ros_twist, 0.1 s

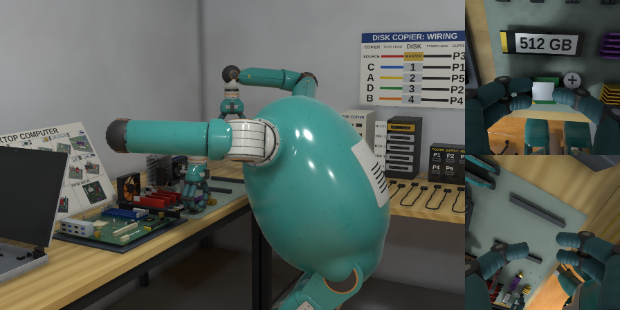R 379 -364 180, 0 0 -100, -91 -43 0, 30, tips 0 -24 130, 12 23 131, -12 23 131. L 331 34 9, 0 5 -100, -11 -99 -5, 22, tips 0 20 130, 12 -19 130, -12 -19 130. Base. Camera -416 1470 500, 39 -90 -19, -92 -40 -1

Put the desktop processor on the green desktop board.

right_twist: {linear: {x: 0.000, y: 0.000, z: 0.000}, angular: {x: 0.00, y: 0.00, z: 0.00}}
right_gripper: {position: 0.030}
right_thumb: {thumb_x: 0.000, thumb_y: 0.000, thumb_z: 0.000}
right_index: {index_x: 0.000, index_y: 0.000, index_z: 0.000}
right_middle: {middle_x: 0.000, middle_y: 0.000, middle_z: 0.000}
left_twist: {linear: {x: 0.000, y: 0.000, z: 0.000}, angular: {x: 0.00, y: 0.00, z: 0.00}}
left_gripper: {position: 0.022}
left_thumb: {thumb_x: 0.000, thumb_y: 0.000, thumb_z: 0.000}
left_index: {index_x: 0.000, index_y: -0.010, index_z: 0.008}
left_middle: {middle_x: 0.000, middle_y: 0.000, middle_z: 0.000}
cmd_vel: {linear: {x: 0.000, y: 0.000}, angular: {z: 0.00}}
